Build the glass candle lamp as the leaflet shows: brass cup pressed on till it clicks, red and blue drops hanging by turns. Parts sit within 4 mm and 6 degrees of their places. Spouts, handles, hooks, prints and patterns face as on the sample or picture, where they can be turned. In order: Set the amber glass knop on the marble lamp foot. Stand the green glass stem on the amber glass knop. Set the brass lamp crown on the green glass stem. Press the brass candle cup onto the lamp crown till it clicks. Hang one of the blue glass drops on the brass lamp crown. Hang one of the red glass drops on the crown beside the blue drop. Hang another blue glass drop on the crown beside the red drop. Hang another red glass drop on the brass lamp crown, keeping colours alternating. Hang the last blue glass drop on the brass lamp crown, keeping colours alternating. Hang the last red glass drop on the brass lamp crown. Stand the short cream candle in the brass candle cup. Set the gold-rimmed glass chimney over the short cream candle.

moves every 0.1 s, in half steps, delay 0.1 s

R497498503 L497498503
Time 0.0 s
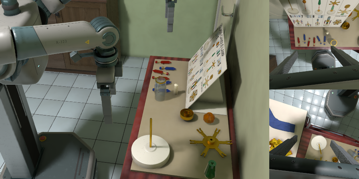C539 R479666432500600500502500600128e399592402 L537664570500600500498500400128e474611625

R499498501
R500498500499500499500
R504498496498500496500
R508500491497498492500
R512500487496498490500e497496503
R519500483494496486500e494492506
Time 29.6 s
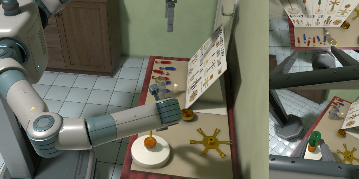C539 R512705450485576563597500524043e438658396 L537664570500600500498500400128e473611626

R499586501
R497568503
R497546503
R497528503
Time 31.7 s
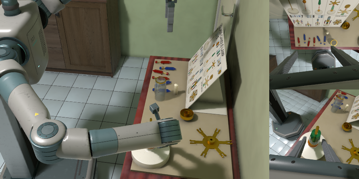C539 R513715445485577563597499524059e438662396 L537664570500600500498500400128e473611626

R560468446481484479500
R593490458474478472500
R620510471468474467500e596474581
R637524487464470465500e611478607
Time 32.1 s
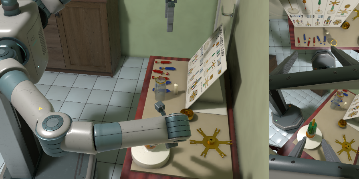C539 R524711436490584553594491533059e448658404 L537664570500600500498500400128e473611626

R643532504460468464500e613478619
R641536524458466465500
R634536543457464467500
R623536563455464468500
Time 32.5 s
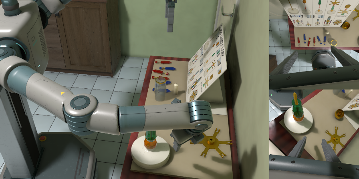C539 R547717436498594534584483552059e465655423 L537664570500600500498500400128e473611626

R611536581456462471500
R595538594454462475500
R581540600456464477500
R564544595459468480500
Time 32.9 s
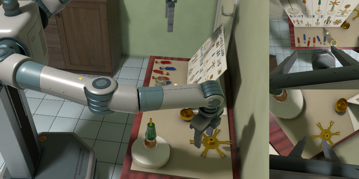C539 R565723449508599511568487572059e475655442 L537664570500600500498500400128e473611625

R548548580463472484500
R532548553470476488500
R519542529477482492500
R507528513
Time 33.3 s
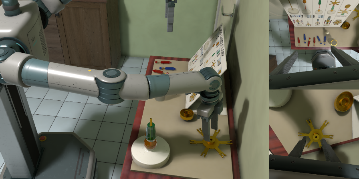C539 R574731461516599493555497583059e479658452 L537664571500600500498500400128e473611625

R500514506494494497500
hold
hold
hold
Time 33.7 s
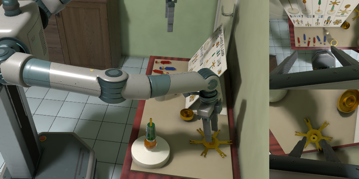C539 R575734462517598489552500586059e479659452 L537664570500600500498500400128e473611625

hold
hold
R494498500
R493498499
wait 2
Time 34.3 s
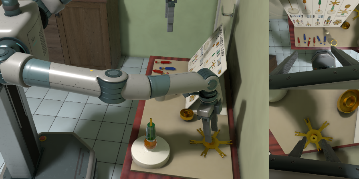C539 R575734462517598490552500586059e479659452 L537664570500600500498500400128e473611625

hold
hold
R497516500499500499495
R500534497
R500544497500500500495
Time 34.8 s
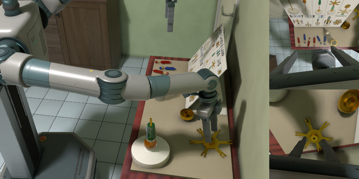C539 R575735461518598489552500586054e479661452 L537664570500600500498500400128e473611625

R501538499500500500495
R499524501
hold
hold
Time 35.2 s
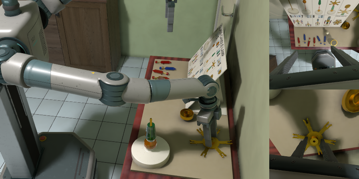C539 R575742461518598489552500586049e479664454 L537664570500600500498500400128e473611625

hold
hold
R497496500500500500494
hold
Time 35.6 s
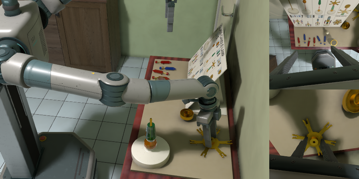C539 R575742461518598489552500586044e479664454 L537664570500600500498500400128e473611625

R496496502500500500494
hold
R494498500500500500494
hold
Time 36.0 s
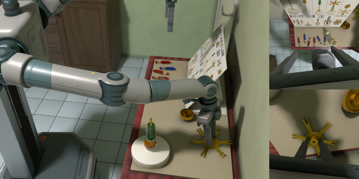C539 R575742461518598489552500586032e479664454 L537664570500600500498500400128e473611625

R494498500500500500494
hold
hold
hold
R496474502499500499494
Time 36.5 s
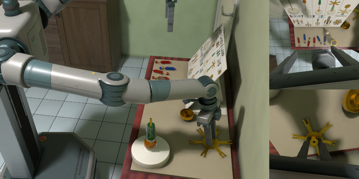C539 R575742461517598489552500586030e479664454 L537664570500600500498500400128e473611625

R493448502499502499500
R485410505499508499500
R471382511500514500500
R451364517500518500500
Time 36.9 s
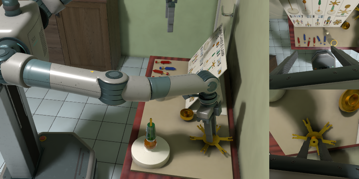C539 R574732461517598488555501584030e478657450 L537664570500600500498500400128e473611626

R435356521500520500500
R423356523500520500500
R416360522501522501500
R408364520501522501500
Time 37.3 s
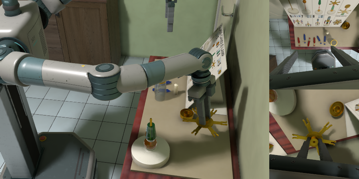C539 R563709465516598486564500577030e473643440 L537664570500600500498500400128e473611626

R400370518501522501500
R387382508500522500500
R377396495500524500500e446442435
R368422470501524501500e435454421
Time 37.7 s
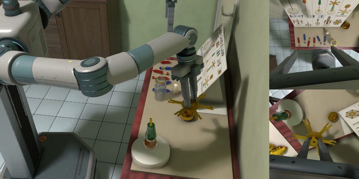C539 R546690466515598484573500568030e465632429 L537664570500600500498500400128e473611625

R367448445501526501500
R377472418501526501500
R391488403501524501500
R408500406500522503500
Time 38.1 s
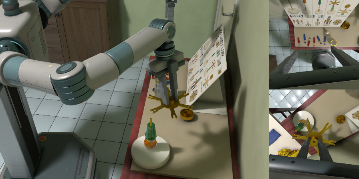C539 R526684455513598483582499557030e452629413 L537664570500600500498500400128e473611625

R421510424500518503500
R438516457499516501500
R454518487499512501500
R472512503
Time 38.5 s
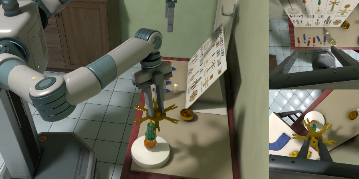C539 R515687445510598482587500549030e443631404 L537664570500600500498500400128e473611625

R486506506500504500500
R493500504
hold
hold
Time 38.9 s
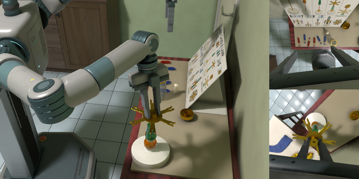C539 R514688446510598482588500548030e442632403 L537664570500600500498500400128e473611625

hold
R497494503
hold
R499494504
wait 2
R493504513
R489514520
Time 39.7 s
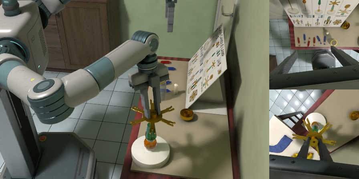C539 R514688446510598482588500548030e442632403 L537664570500600500498500400128e473611625

R489520520
R492522511
R494520506e506506503
R497518503e506504503
